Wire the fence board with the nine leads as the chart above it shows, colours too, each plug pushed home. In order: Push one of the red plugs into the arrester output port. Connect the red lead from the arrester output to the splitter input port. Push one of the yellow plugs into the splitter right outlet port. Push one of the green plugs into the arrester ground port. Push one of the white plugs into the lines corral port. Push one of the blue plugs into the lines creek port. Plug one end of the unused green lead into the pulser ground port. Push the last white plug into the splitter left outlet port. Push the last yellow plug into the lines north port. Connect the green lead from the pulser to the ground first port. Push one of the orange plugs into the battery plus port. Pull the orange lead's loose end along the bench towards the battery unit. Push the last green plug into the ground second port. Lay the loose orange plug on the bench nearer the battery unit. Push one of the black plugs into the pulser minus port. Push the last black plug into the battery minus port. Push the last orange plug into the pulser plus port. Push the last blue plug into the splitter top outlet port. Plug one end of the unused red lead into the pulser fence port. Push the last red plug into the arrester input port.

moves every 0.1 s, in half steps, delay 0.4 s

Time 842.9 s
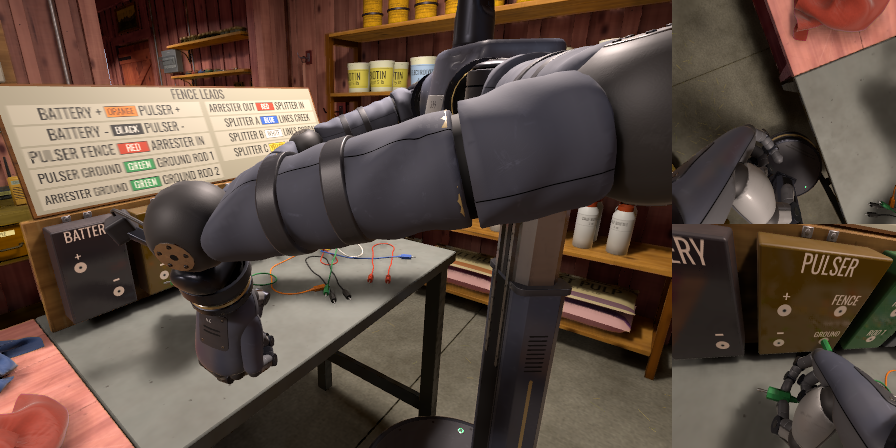C518 R413594441463590476465510593002t518534606i519557608m507545563r490543556l478542551e480529493 L473569354528548583529413541017t517475607i517431608m507456575r490459566l479461559e543503305

R589476562484544497500e493456560
R577496580482548498500e499458571
R560516592482548500500e509474582
R542532599482546500500
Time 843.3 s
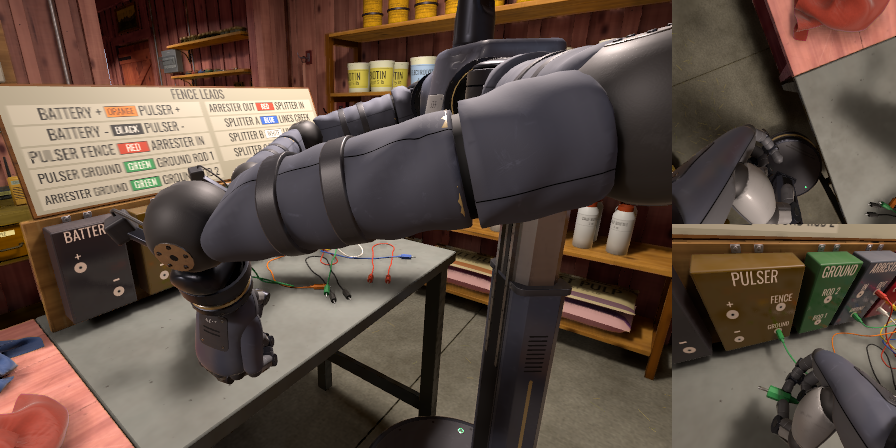C518 R431582441460589476483518597002t518535606i518557607m507545563r490543556l478542551e478524502 L473569354528548583529413541017t517475607i517431608m507456575r490459566l479461559e543503305

R520548600485540501500
R500560598487532501500t503519489i504483489
R483566592489528502500t502515492i503486492m500500499r500501499l500500499
R471564588491528504500t502510495i502490495
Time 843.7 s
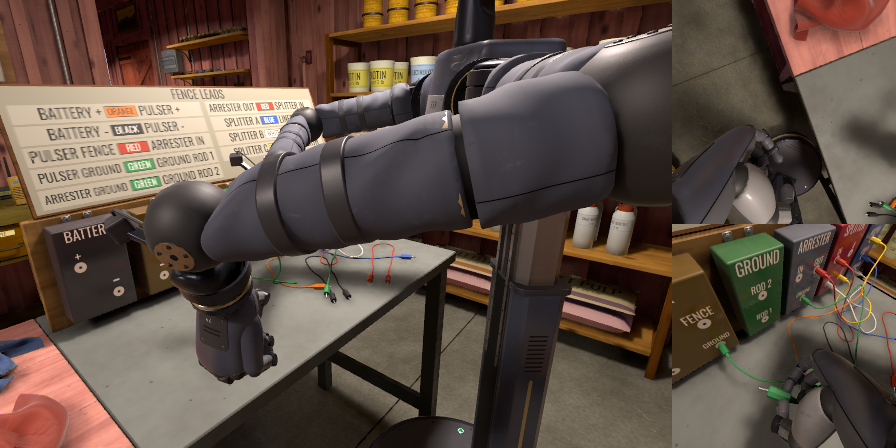C518 R449581459451585480520533592001t518535606i518557607m507545563r490543556l478542551e478516517 L473569354528548583529413541017t517475607i517431608m507456575r490459566l479461559e543503305

R463554578491530506500
R459542567491530506500t501513493i502488493
R461526549492526507500t501515492i503486492
R469514532493520505500t502517490i503484490r500500501l501500501
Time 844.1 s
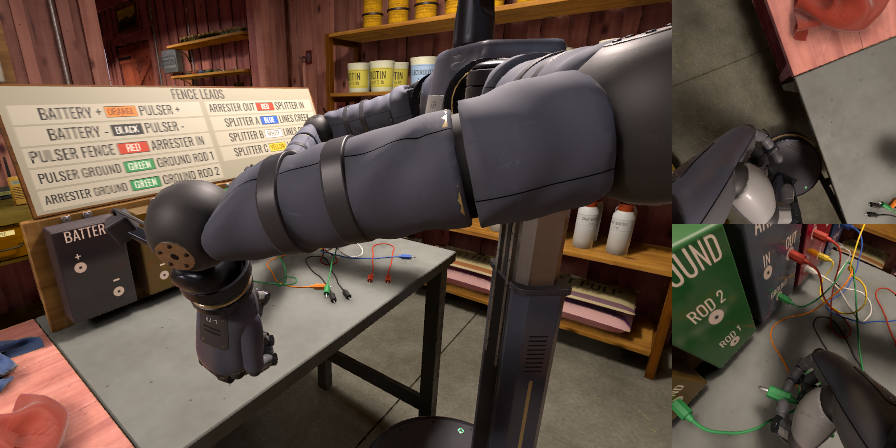C518 R447594480446583485541541581002t518535606i518557608m507545562r490543555l478542551e486522534 L473569355528548583529413541017t517475607i517431608m507456575r490459566l479461559e543503305

R481504514495510503500t502516491i502485490
Rt501512494i502489494r499500500l500501500
Rt501509495i502491495r500500499
hold
